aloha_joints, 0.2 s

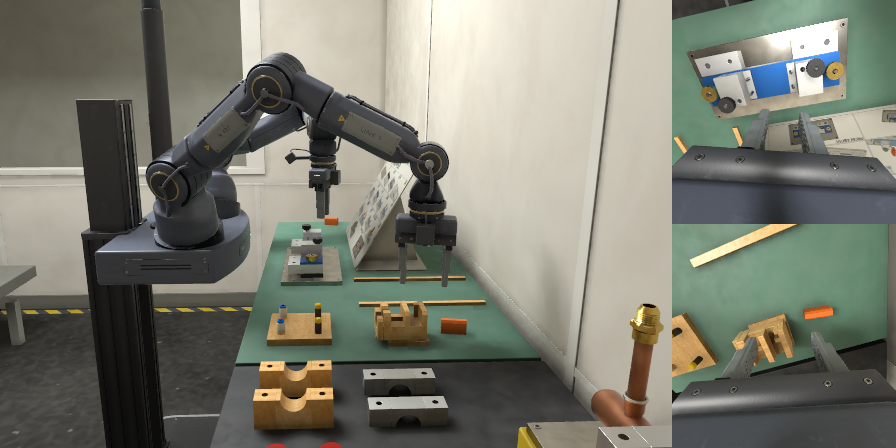R joints 21 46 0 64 -21 64 -88, 565 -420 111, -1 0 -100, 97 -24 -1, 67. L joints 13 61 68 109 -68 82 -112, 381 14 147, 0 0 -100, 27 96 0, 37. Torso joints 582. Base. Camera 358 -1364 449, 4 97 -24, 100 -4 0
[0.229, 1.056, 1.178, 1.896, -1.192, 1.428, -1.948, 0.33, 0.360, 0.808, 0.008, 1.119, -0.374, 1.121, -1.535, 0.61, 0.582, 0.000, 0.000, 0.000]

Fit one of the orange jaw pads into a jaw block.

[0.365, 0.966, 1.183, 1.952, -1.160, 1.389, -1.712, 0.33, 0.356, 0.956, 0.026, 0.893, -0.375, 1.191, -1.600, 0.65, 0.583, 0.000, 0.000, 0.000]
